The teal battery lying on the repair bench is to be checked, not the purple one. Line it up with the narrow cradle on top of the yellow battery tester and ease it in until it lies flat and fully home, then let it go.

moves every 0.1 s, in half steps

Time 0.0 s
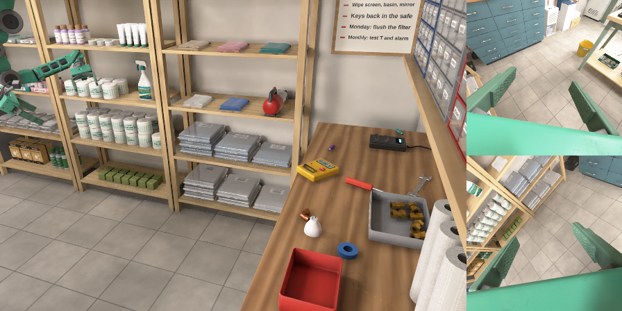C526 R309612572547569555559522422104e204589590 L295625726541551424409517462104e201606710

hold
B501500500
B504501499
B507502499
B511504498
B515505498
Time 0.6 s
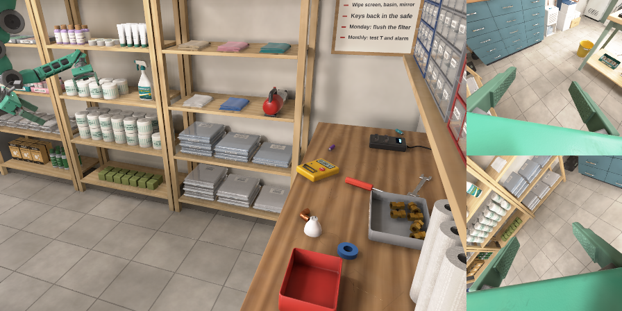C526 R312612571547569555559522422104e207589590 L298625726540551424409517463104e204606710

B519506497
B522506497
B525507496
B529509496
B533510495
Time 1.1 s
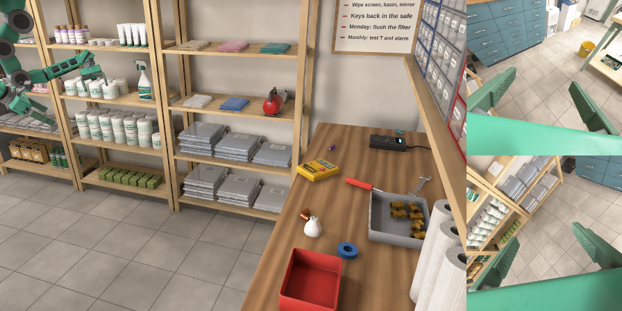C526 R323612569548569555558522421104e219589588 L312625723539551424408517464104e218606709

B536511494
B538511494
B542512494
B545513493
B548514493
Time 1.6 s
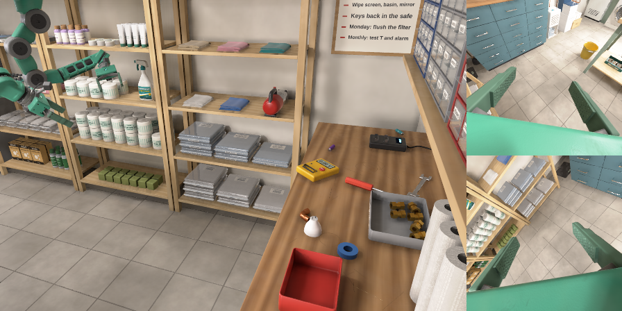C526 R343612564549569553556522420104e239589586 L336625718538551423408517466104e241606706

B550515492
B554516492
B556517491
B558517491
B560517491
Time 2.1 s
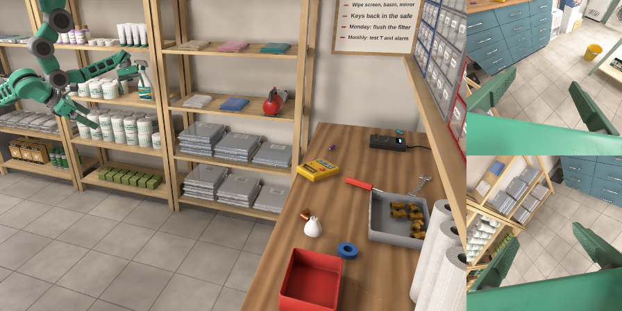C526 R370612557551569552553522418104e267589582 L368625712535551422406517469104e272606702

B563518491
B565519490
B566520490
B568520490
B569520489
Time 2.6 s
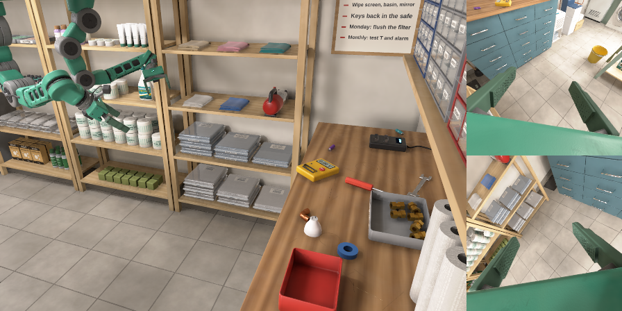C526 R403612547553569550550522417104e300589576 L406625702532551420405517472104e310606696

B570520489
B572521489
B573521489
B573521489
B574522489
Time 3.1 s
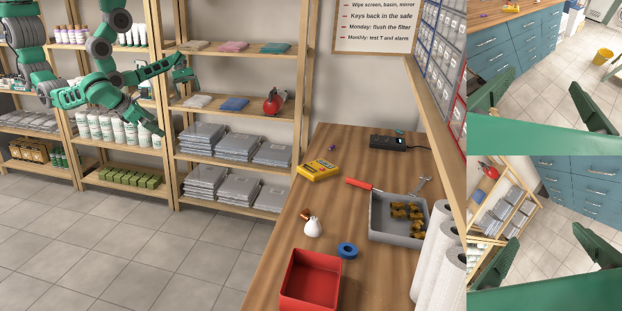C526 R437612534555569548547522414104e336589568 L447625689529551419404517476104e351606687

B574522489
B574522489
B574521488
B574521488
B574522489
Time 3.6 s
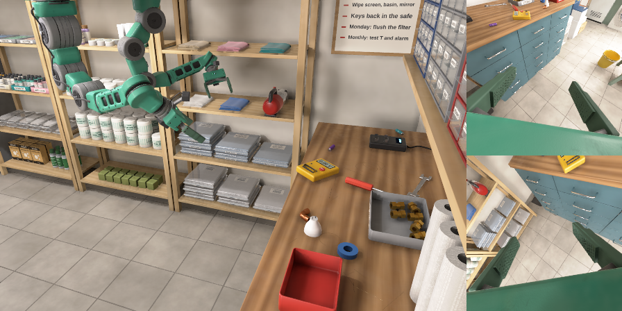C526 R473612520557569545543522413104e373589558 L489625675526551418403517480104e393606677

B573522489
B573521489
B571520489
B570520489
B568520490
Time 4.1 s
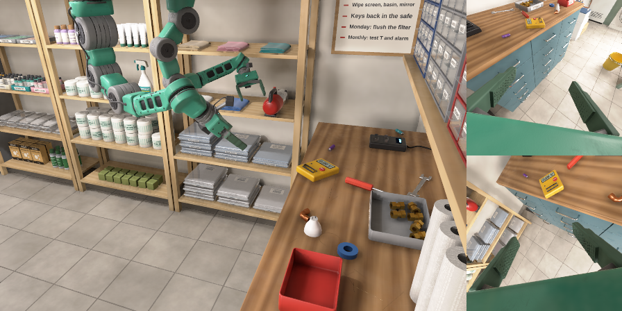C526 R507612505558569543539522411104e409589547 L529625659522551417403517484104e434606665

B567520490
B565519490
B563519490
B562518491
B560518491
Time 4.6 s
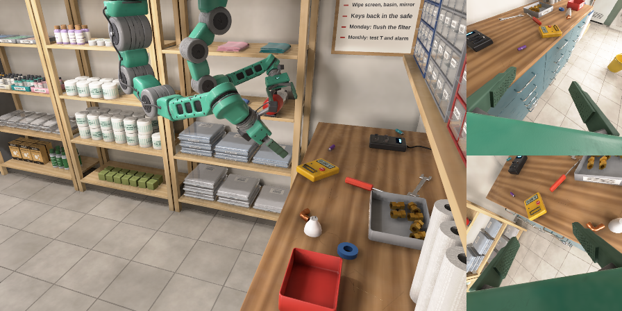C526 R537612491560569541536522409104e440589536 L565625643519551416402517488104e470606653

B557517491
B554516491
B552515492
B550514493
B547514493
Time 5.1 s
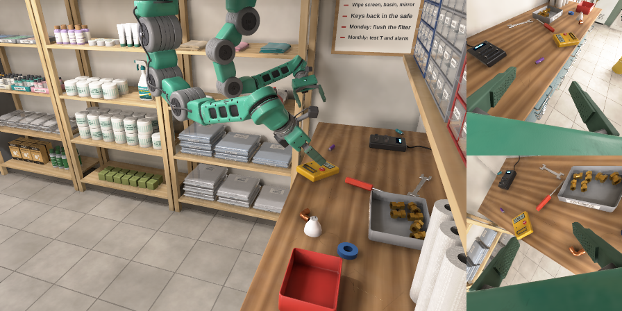C526 R561612478561569539533522408104e466589526 L594625629517551416402517491104e499606642

B544513493
B541512494
B537511495
B533510495
B530509495
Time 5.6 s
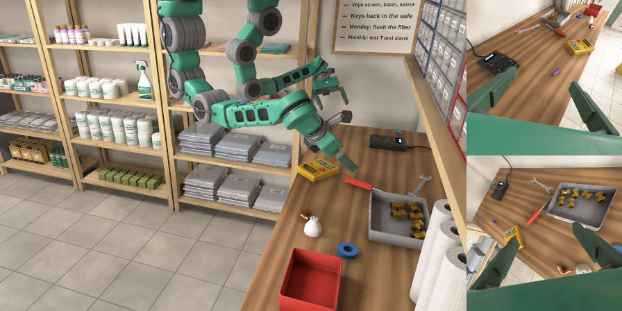C526 R579612468562569538531522408104e485589518 L615625618515551415402517493104e521606633

B527508496
B524507496
B520506497
B516505498
B512504498
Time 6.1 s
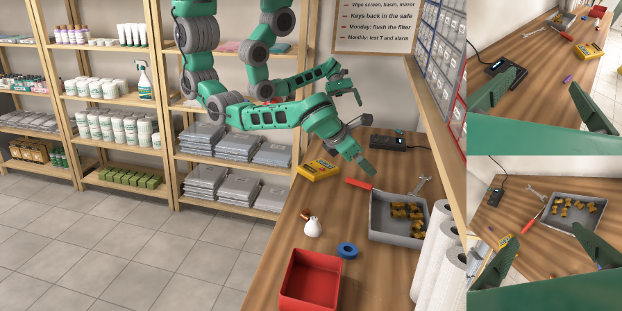C526 R589612462563569537530522407104e496589513 L627625612514551415402517494104e533606628

B509503498
B505501499
hold
hold
hold
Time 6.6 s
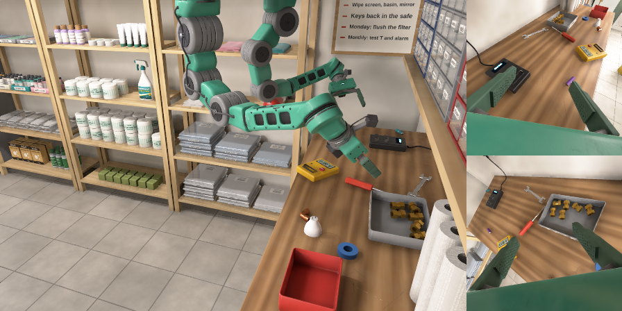C526 R591612460563569537530522407104e498589512 L629625611513551415402517495104e535606627

hold
L522506504504498503460
L547514508508498503460
L577522512513496506460
L595530515515494508500
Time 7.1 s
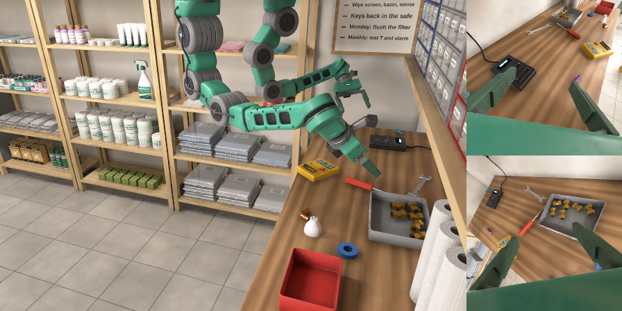C526 R591612460563569537530522407104e498589512 L637628612513555418401514494104e542607630

L603534517517492509500
L601534516517492509460
L601538516519494507460
L601540516519494507460
L601542516519492509460
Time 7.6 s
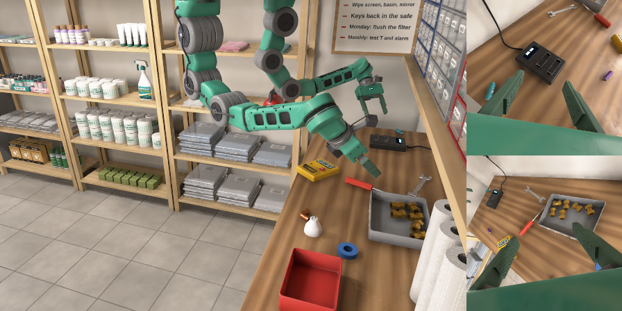C526 R591612460563569537530522407104e498589512 L663637615511568427401507491069e566608638

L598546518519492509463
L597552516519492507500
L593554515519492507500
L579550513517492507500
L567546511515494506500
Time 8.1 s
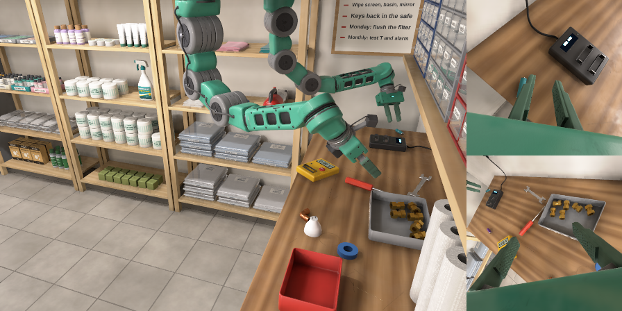C526 R591612460563569537530522407104e498589512 L687649619509578439401501486032e588602641

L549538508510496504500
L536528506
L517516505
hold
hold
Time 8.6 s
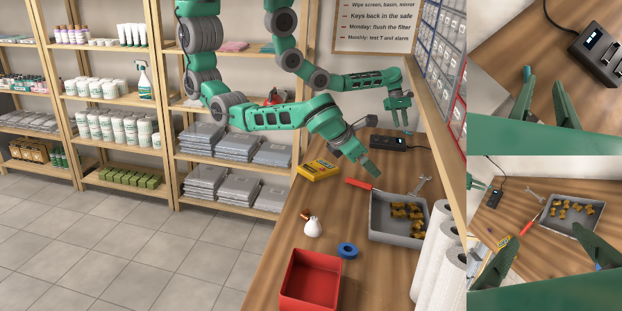C526 R591612460563569537530522407104e498589512 L695655620509581442401500485032e596599641

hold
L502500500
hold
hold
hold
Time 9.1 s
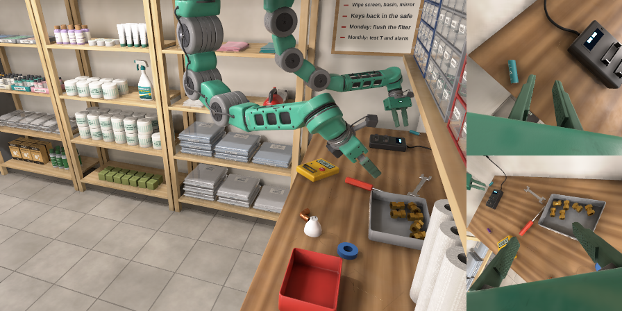C526 R591612460563569537530522407104e498589512 L695655620509581442401500485032e596599641

L498496502500492500500
L500490502500486500500
L512482502500478500500
L533478499500472500500
L560482493500470500500
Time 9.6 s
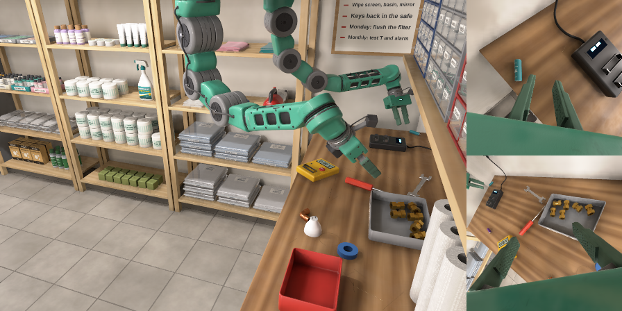C526 R591612460563569537530522407104e498589512 L698652620517581444404500470032e593600641

L577494488498470500500
L575508486498472500500
L556520489500476498500
L534526493500482498500
L517520497500488498500
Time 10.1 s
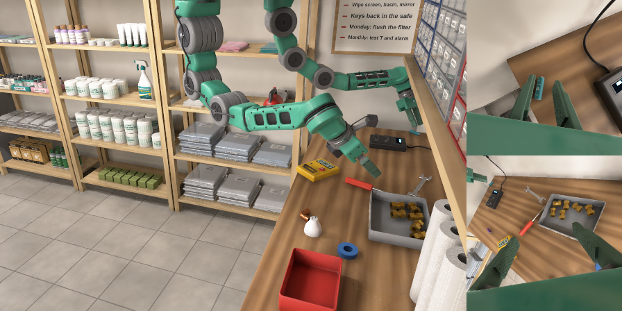C526 R591612460563569537530522407104e498589512 L713654617529581449413500451032e601596639

L506512499
hold
hold
hold
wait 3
L500510502
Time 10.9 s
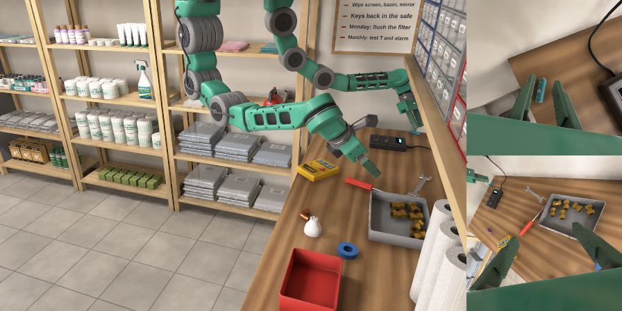C526 R591612460563569537530522407104e498589512 L714656617531581449414500448032e600597639

L500522502
L498528502
L498526500
L498522500
L500514500
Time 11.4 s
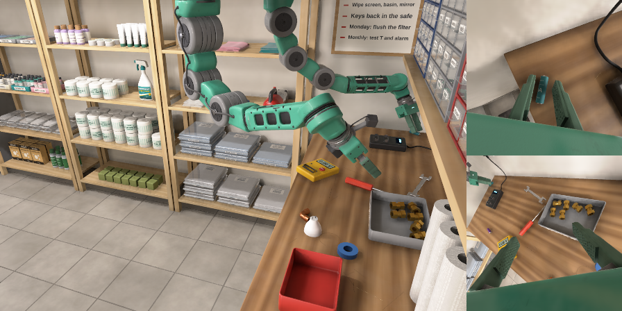C526 R591612460563569537530522407104e498589512 L713661617531581449414500448032e601597639

L502506500
hold
hold
L500500500500500502468
hold
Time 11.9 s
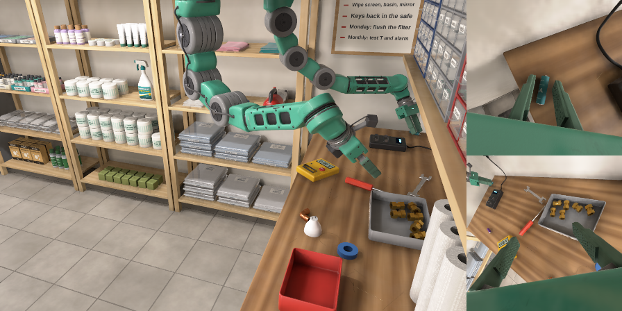C526 R591612460563569537530522407104e498589512 L714662617530581449414500448032e601597639

L500500500500500500500
hold
hold
hold
hold
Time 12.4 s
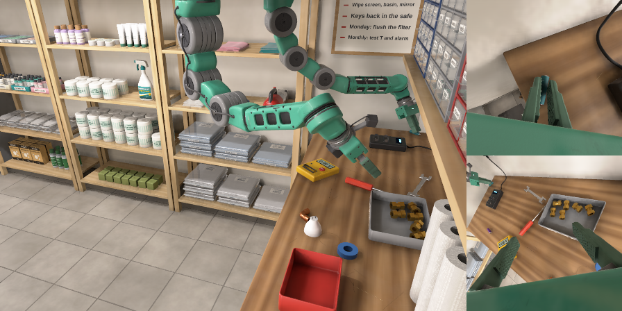C526 R591612460563569537530522407104e498589512 L714662617530581449414500448013e601597639

hold
hold
hold
L496484501
L488466502
L471448503e466520499
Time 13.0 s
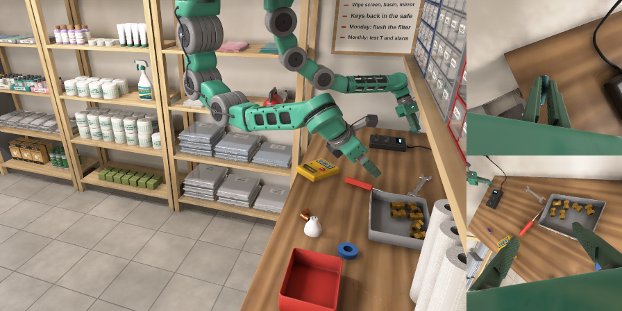C526 R591612460563569537530522407104e498589512 L713659617531581450414500448012e600597639

L455440501e454526497
L440440496e442530495
L429450491
L419464485
L416476478
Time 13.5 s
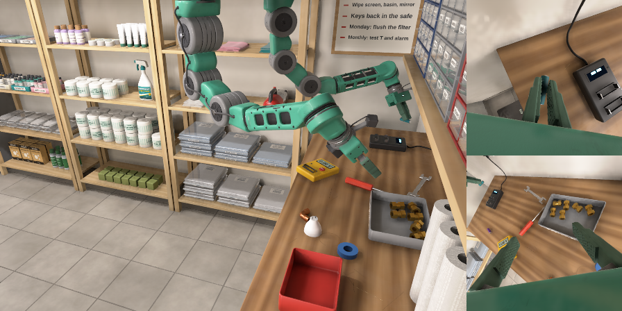C526 R591612460563569537530522407104e498589512 L697646617531581450415501448012e584605638

L418484471
L419490463500504502500
L422494453
L430498444
L438502435
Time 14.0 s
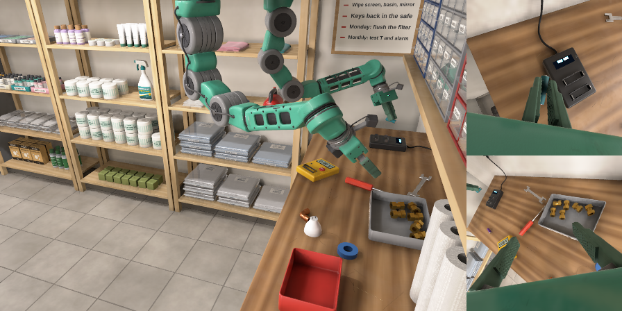C526 R591612460563569537530522407104e498589512 L677643607530581450414500449012e565609634

L446504431498502500500
L458506436
L468508446
L478508458
L487506469
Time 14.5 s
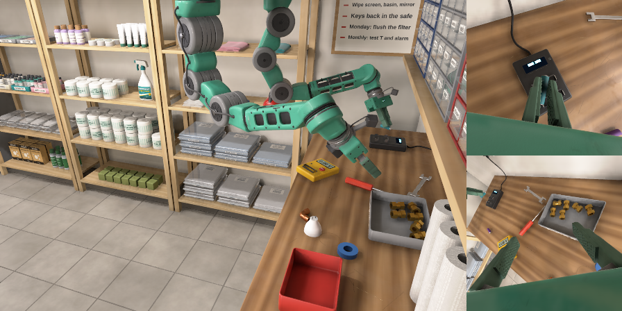C526 R591612460563569537530522407104e498589512 L667645592530581449414500450012e555610634

L494504485
hold
hold
hold
B499498500
B497491500
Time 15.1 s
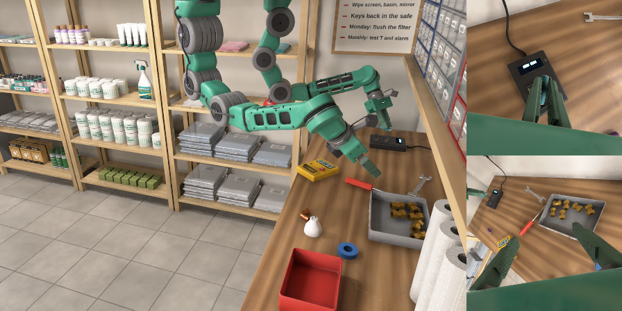C526 R591612460563569537530522407104e497589512 L666645590530581449414500450012e554610633

L498500500 B495480500
B493469500
B490460500
B488453501
B486446501
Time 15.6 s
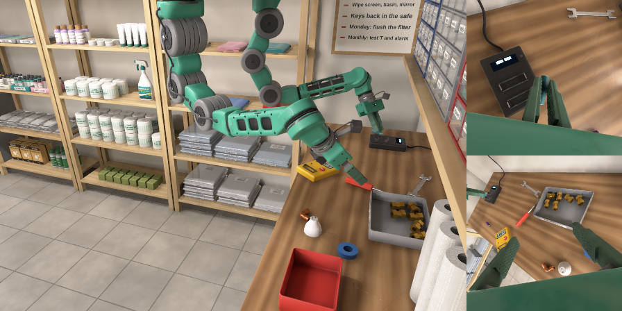C526 R577612450563569537530522407104e483589502 L651645580530581449414500450012e540610623

B485440501
B484436500
B483433500
B483433501
B484435501
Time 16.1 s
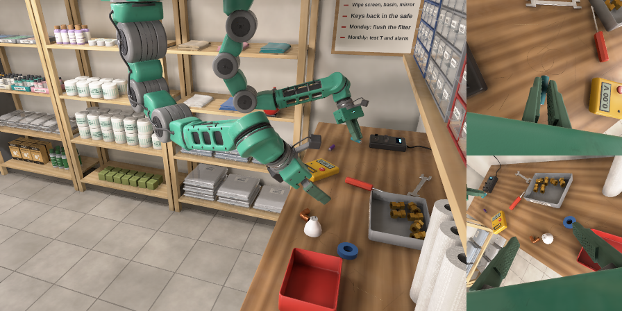C526 R548612429562569537530522407104e454589481 L622645560530581449414500450012e511610603

B485439500
B486444500
B487449501
B489457501
B491465500
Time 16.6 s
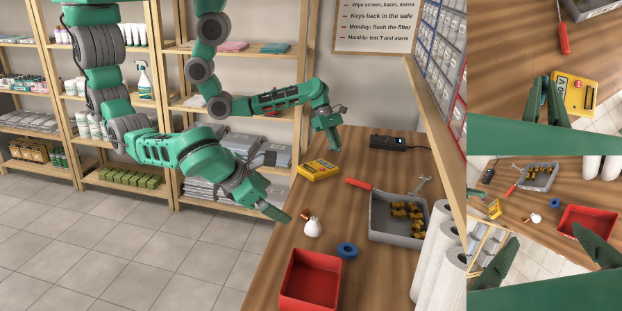C526 R523612412562569537530522407104e430589464 L598645542530581449414500449012e486610585

B493474500
B496484500
hold
hold
hold
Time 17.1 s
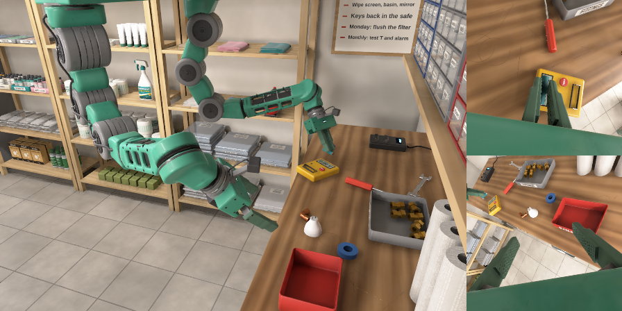C526 R518612408562569537530522407104e424589459 L592645538530581449414500449012e480610581

hold
hold
hold
L489498494
L476496486
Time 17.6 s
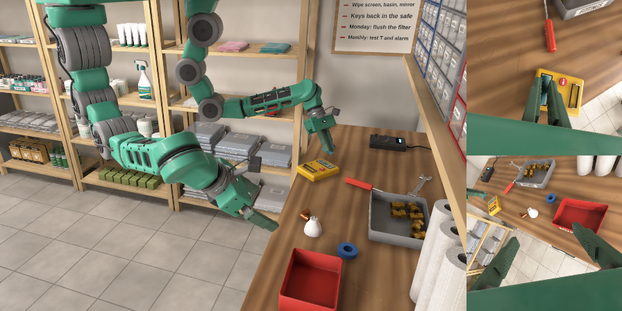C526 R518612408562569537530522407104e424589459 L590645537530581449414500449012e480610581

L459498475
L449504467500502500500
L443514462
L445522465
L454524470
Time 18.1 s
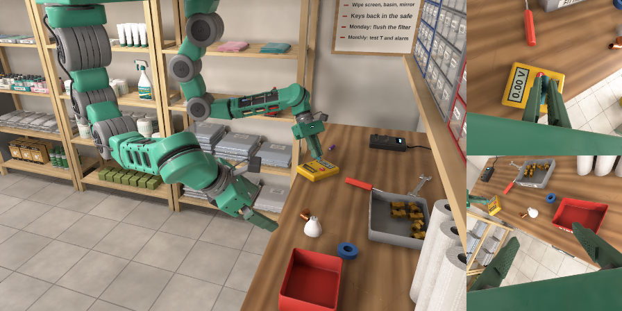C526 R517612408562569537530522407104e424589459 L577648529530581449413500450012e469610583

L463524478
L474518484500502500500
L482514489
hold
L496504497
